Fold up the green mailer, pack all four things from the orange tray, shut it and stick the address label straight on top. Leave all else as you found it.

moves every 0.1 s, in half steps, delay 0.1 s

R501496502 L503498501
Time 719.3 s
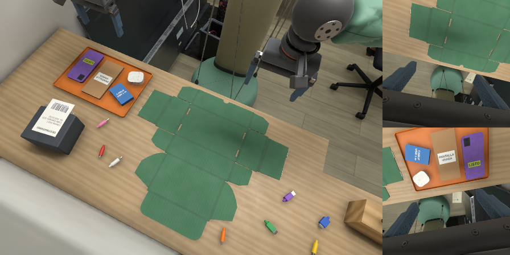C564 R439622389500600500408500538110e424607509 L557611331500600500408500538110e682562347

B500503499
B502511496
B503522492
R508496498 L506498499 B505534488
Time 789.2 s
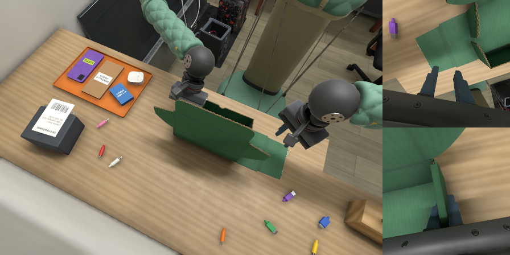C564 R501665331478585452408498540009e464639472 L577643309498600501446498584037e699560290

L513528488502462503509e512522503
L512526486502462503500
L512526486502464503509
L514528485502464503500
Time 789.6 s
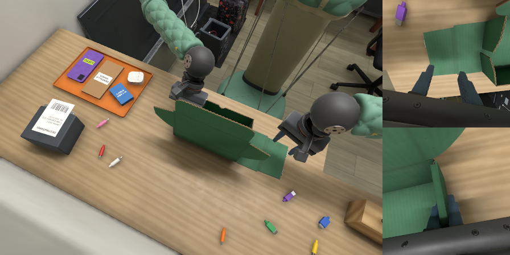C564 R501665331478585452408498540009e464639472 L579649306496600502425495566055e703563291

L513528488501462502508
L513526488501462502500
L512524489502466503500
L508516491501478502500
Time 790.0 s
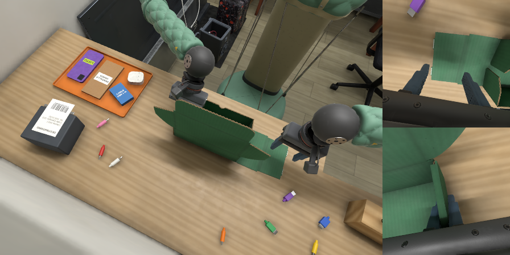C564 R501665331478585452408498540009e464639472 L582655303494600503411493544064e706567292

hold
hold
L500498503500500500500
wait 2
L498530501501502502500e483512498
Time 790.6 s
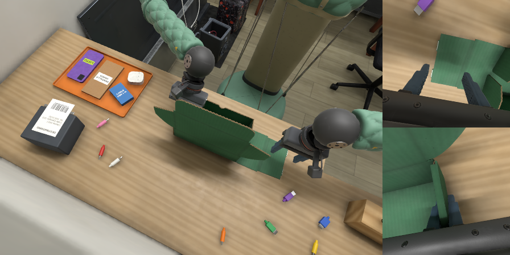C564 R501665331478585452408498540009e464639472 L583657302493600503408493538064e708569292

L497558502
L497558502
L497532502
L495514504
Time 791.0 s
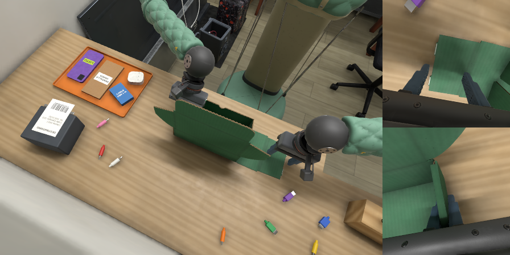C564 R501665331478585452408498540009e464639472 L582666302493600504408492539064e706573292

L492506506
L486502508
L480500510
L484492509
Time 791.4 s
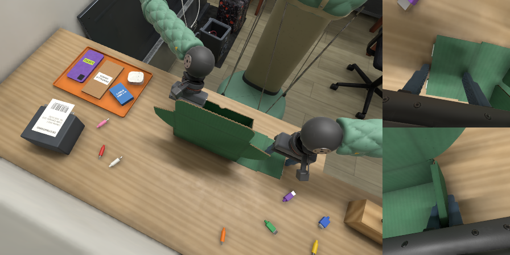C564 R501665331478585452408498540009e464639472 L580668303493600503408493539065e703574292

L488482507
L489472508
L486464508
L480458513e484484495
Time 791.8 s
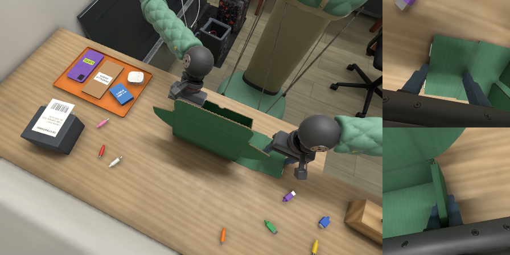C564 R500665332478585452408499540009e464639473 L579665303494600503408494539066e703573291

L474452515
L462452519
L462456519502500506460
L502460503504502512460
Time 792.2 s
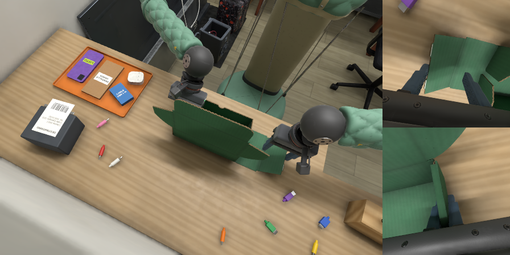C564 R500665332478585452408499540009e464639473 L575655305495600503408494539066e699568290

L554470479508502517460
L587502466510500523460e624510532
L585534467510498527500e619522539
L560570477512500529500e592540536
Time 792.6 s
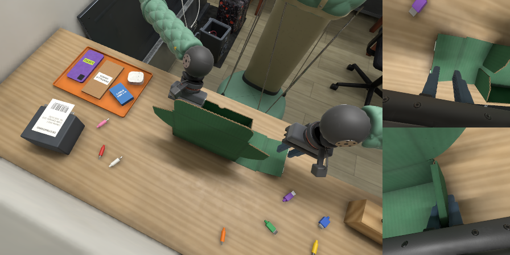C564 R500665332478585452408499540009e464639472 L582652302486599506409484539016e714568294

L532582489512500526500
L509564498508500517500
L489528506504500509500
L478502511505500514500
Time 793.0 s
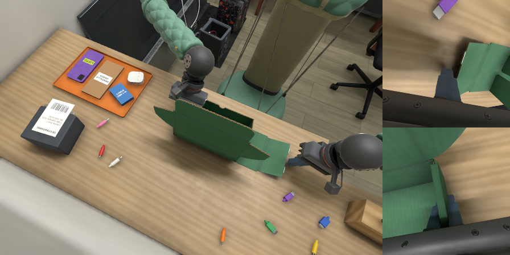C564 R501665332478585453408498540009e464639472 L591667299469594514414466537000e728576300

L475490514510500523500
L475480514512500529500
L468474514510500527500
L459480518506500518500
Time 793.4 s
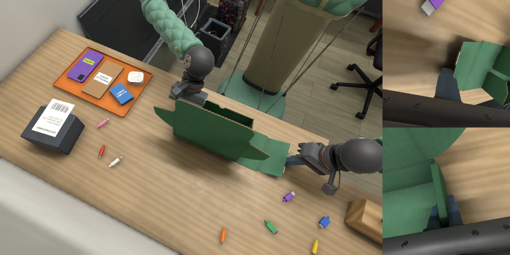C564 R501665331478585453408498540009e464639472 L586665301454587520420450534000e731579302

L456488521e464506485
L457494522499500498500
L460494520495500494500
L460492513486500488500
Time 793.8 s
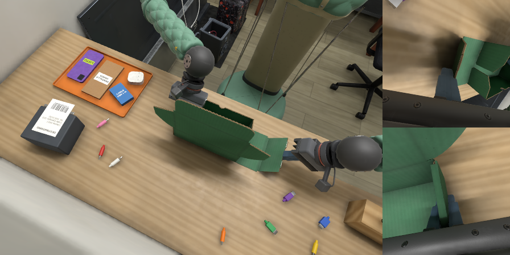C564 R501665331478585453408498540009e464639472 L579662303450584521423446533000e727579300

L458482507475498486512
L457470499464498492500
L469464495459496495536
L479460496459496498500
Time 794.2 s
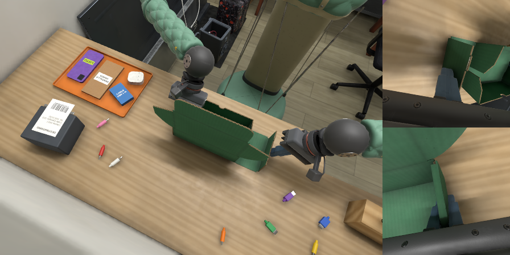C564 R500665332478585453409498540009e464639472 L572658304457590508419458540008e718576296

L482464499463496500533
L479470498464496505500e470496490
L473476500466498508529
L467482502470500510500
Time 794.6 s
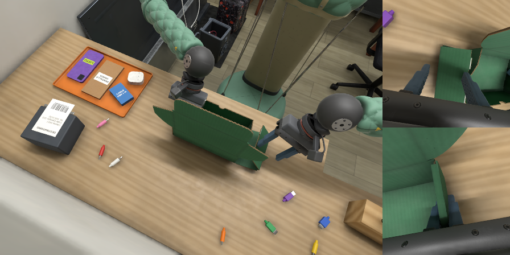C564 R500665332477585453409498540009e464639472 L568651303457589483417469547062e713574294

L460486503475500514510
L453494510483500510500
L447500519488500507492e440522490
L446498525492498499500e423514487
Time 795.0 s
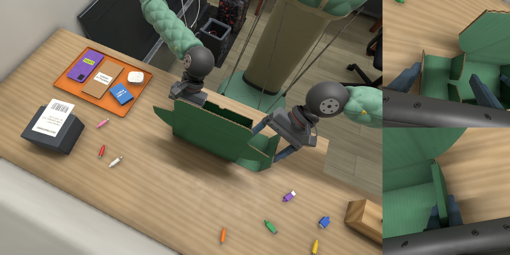C564 R500665331477585453409498540009e464639472 L559649304451581468420472552094e706578293

L453496527494494492466e413506487
L459492528493490488500e410502487
L468490524493490488500e418500491
L482490516496494491500e448496494
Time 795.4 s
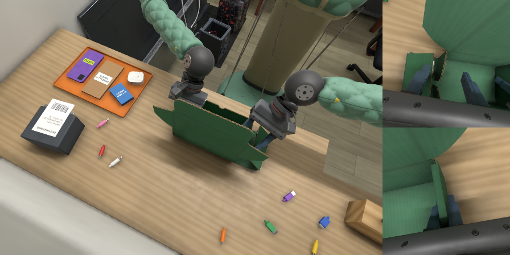C564 R500665331477585453408498540009e464639472 L549648309457581461416480550060e687579290

hold
hold
hold
hold
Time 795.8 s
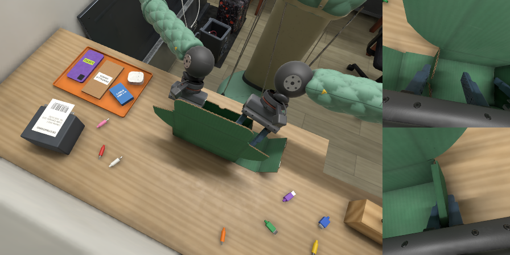C564 R500665331477585453408498540009e464639472 L547648311460582459414483549060e685578290

L526488495516502498495
L554476489532506499491
L572468483539508499500
L574472485539508499497e594470512
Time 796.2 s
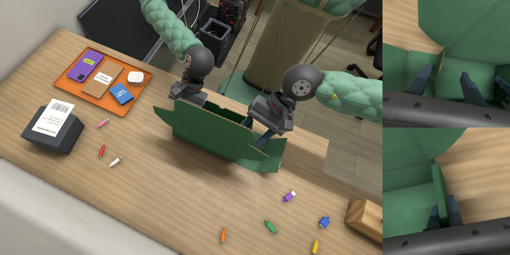C564 R500665331477585453409498540009e464639472 L554645309460587472416477548051e698575291

L577480480540506500500e596478518
L580492477540506503500e598488524
L581506475541504505500e593498528
L576514475540504507496
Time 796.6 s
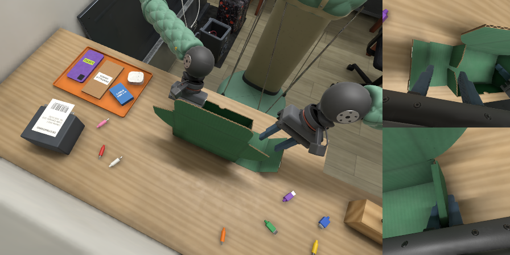C564 R500665331477585453408498540009e464639472 L567642306459591494418466545048e713571294

L561534482537504513500
L543552488532502516494
L507560502519500508500
L477556512506500498478
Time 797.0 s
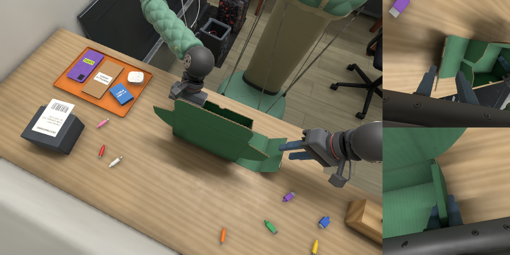C564 R501665331478585453408498540009e464639472 L580649301452586519422448536038e729575300

L469544518498502494500
L478526511496500495500
L492510506498500497500
R502504499 L498502504
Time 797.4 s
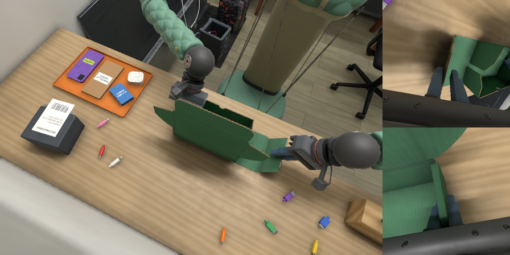C564 R501665331478585453408498540009e464639472 L576659303454586521421449535016e723580299

hold
L501498502500500500484
hold
hold
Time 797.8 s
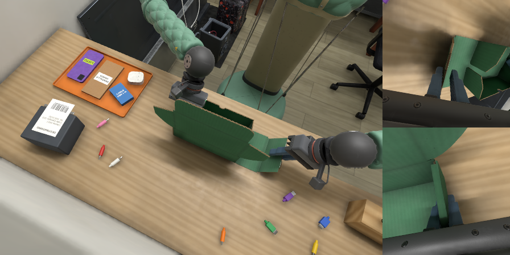C564 R501665331478585453408498540009e464639472 L575659303454586521421450535004e723580299

hold
L500496503e486498495
L498486504498500494500e480488490
L494474505494500489500
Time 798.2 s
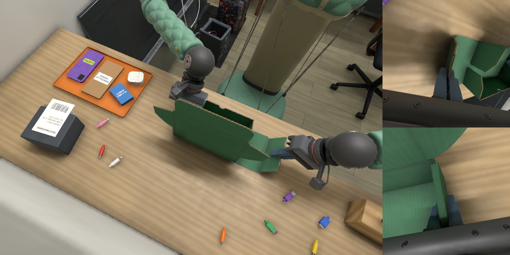C564 R501665331478585453408498540009e464639472 L575659303454587521421450535002e722579298

L488462507492500483500
L480454510490500480500
L471446514489500476500
L460444520487500472500
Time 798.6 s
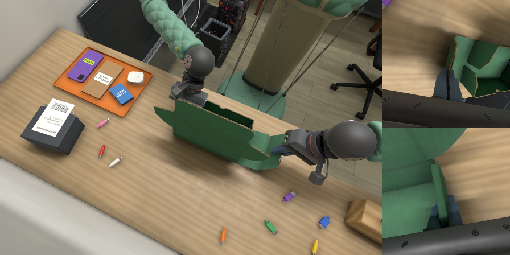C564 R501665331477585453408498540009e464639472 L574653304464592516416461537002e716574295

L449446525484500469500e386454468
L442454529483500468500e366450470
L436464531485500466500
L440476530484500469500
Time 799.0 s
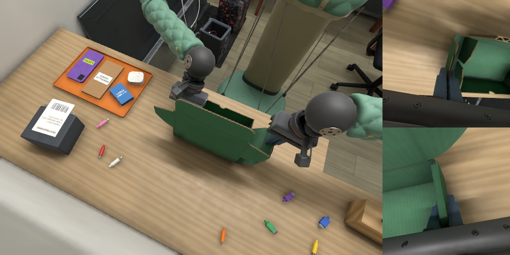C564 R501665331477585453408498540009e464639472 L565643308486599507410485540002e695564289

L451484524486500475500
L475494514492500486500
L510502497502500506500
L542508483510500527500
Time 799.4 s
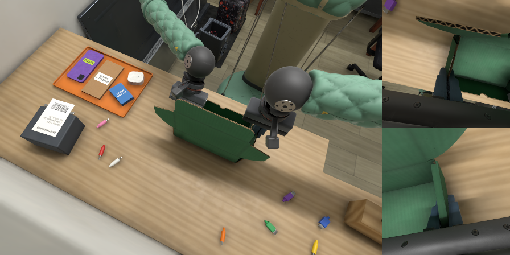C564 R501665331477585452409498540009e464639471 L556640312505600498409505540002e676559288

L561520475515498536500
L559526476515498536532e628544517
L541522485513500528500
L524506492510500520500
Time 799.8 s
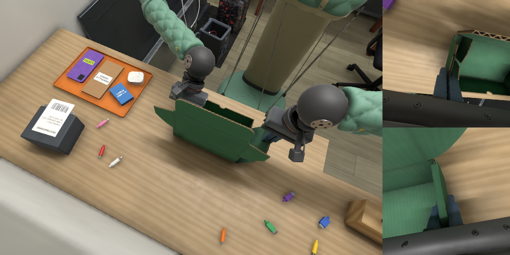C564 R501665331477585452408498540009e464639472 L566644308482598508410480540006e701567290

L527466490509498518500
L536434485507498520500
L532444489505500514500
hold
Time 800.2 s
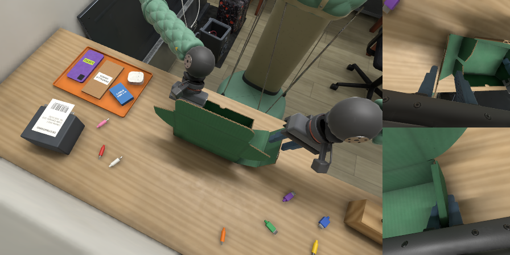C564 R501665331477585452408498540009e464639472 L573636305469594513414467538034e715566294

hold
hold
hold
hold
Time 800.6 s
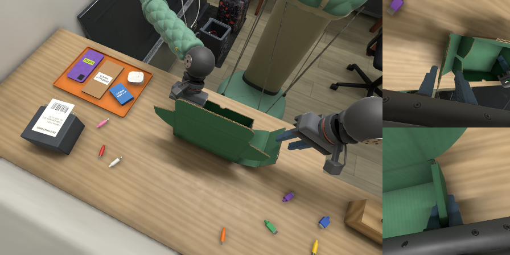C564 R501665331477585453408498540009e464639472 L573636304469594514414466538034e715566294

hold
L500496503
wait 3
L521508494501500504466
L539524489503500508500
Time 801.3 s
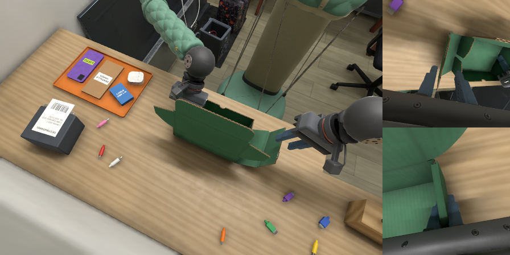C564 R501665331477585452408498540009e464639472 L573636305469594514414466538034e717567295

L533552491506500511500e536528515
L504572499504500512500e508538507
L477582502494500512500e482546499
L462572503483500510512e462542493
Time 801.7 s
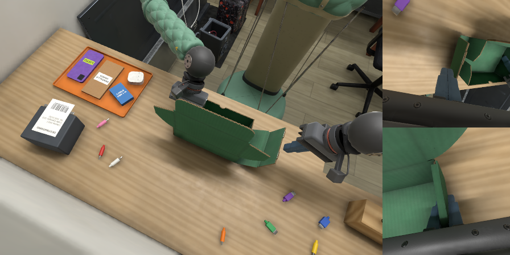C564 R501665331477585452408498540009e464639472 L577647303462591517417458537000e721573297

L460542503472500506500e459522488
L468508501465498504535e462506489
L476482501461496501500e469494488
L477474500461496501529
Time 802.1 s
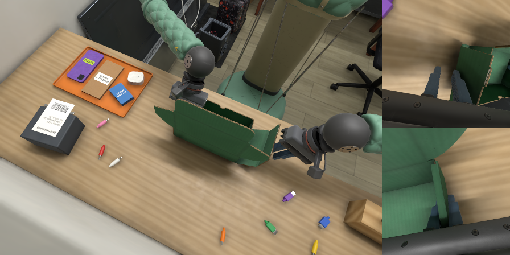C564 R501665331477585452408498540009e464639472 L571655302458591498418463544036e716575295

L474472499464496505500
L470476500466498508529
L465482503473500510500
L458488507477502512511
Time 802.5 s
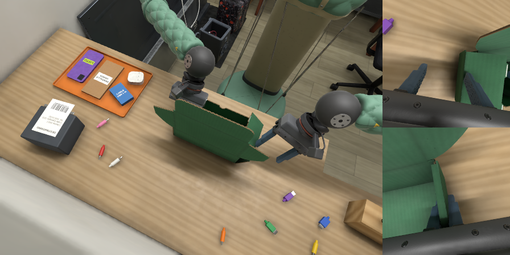C564 R501665331477585452408498540009e464639472 L565650302454586475419471551086e711577294

L452494513483502510500e454522492
L448498521486500505492e442520489
L446498525492496499500e425514486
L449496528494494492466
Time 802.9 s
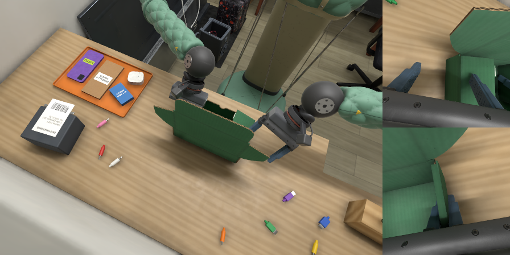C564 R501665331477585453409498540009e464639472 L557649304450580467421472554093e704580293

L458492527495492486500
L470490523495490486500
L483492518496494491500
hold
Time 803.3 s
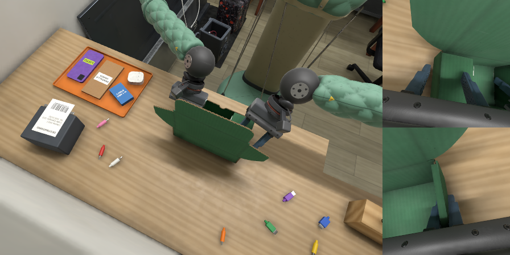C564 R501665331477585453409498540009e464639472 L548648309457582461416480551059e688581290

hold
hold
hold
hold
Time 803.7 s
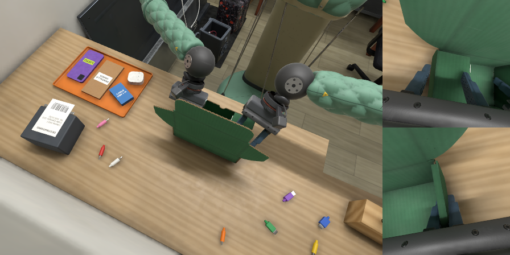C564 R501665331477585452409498540009e464639472 L547648310459582460415482550059e686580290

L502498499
hold
hold
hold
L497506502496496495500
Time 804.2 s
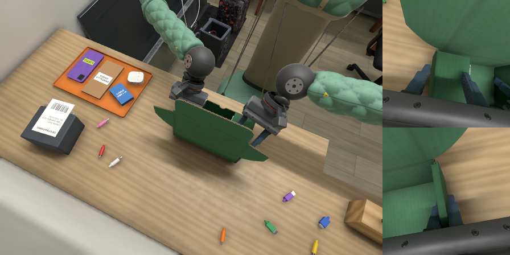C564 R501665331477585453409498540009e464639472 L547648310459582460415482550059e686580290

L494512505496494491500
L493520508495492486500
L498524507494490485497e449502498
L504528505492488483500
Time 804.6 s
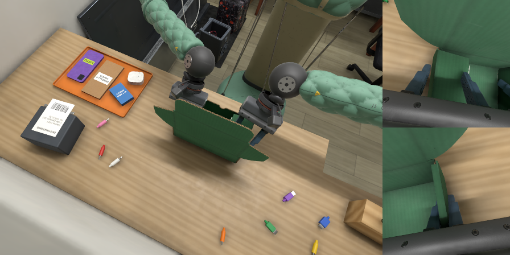C564 R501665331477585453409498540009e464639472 L546651310467583456412489547059e678581290

L508530504492488483487
L513532500493490488500
L513532498497494492488
L515526496499496496500
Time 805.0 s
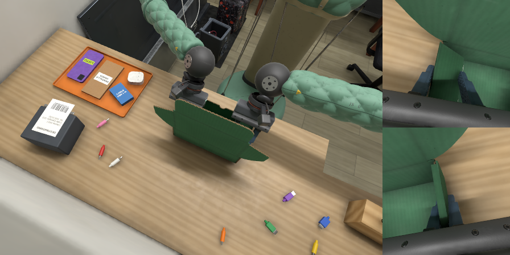C564 R501665331477585453409498540009e464639472 L547657311478584450409500541047e672583290

L510520497498498497489
L512512496
L510512497499498498490
L512512496502498499491
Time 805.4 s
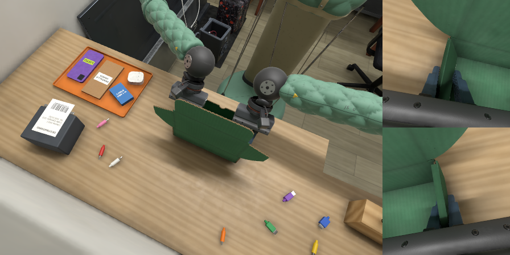C564 R501665331477585452409498540009e464639472 L549660310480584449408502540025e673584290

L512512496499498498490e500502500
L509518496
L506524498
L504526499500498497494
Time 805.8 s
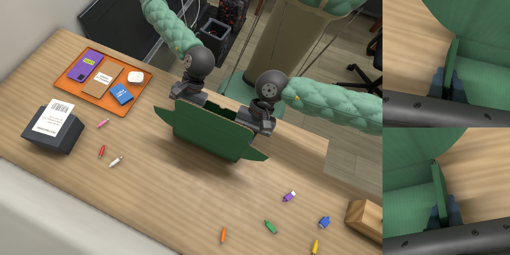C564 R501665331477585452409498540009e464639472 L551663309480584449408502539013e674585291

L504524499499500498495
L503526500
L503528500
L504528499498496497497
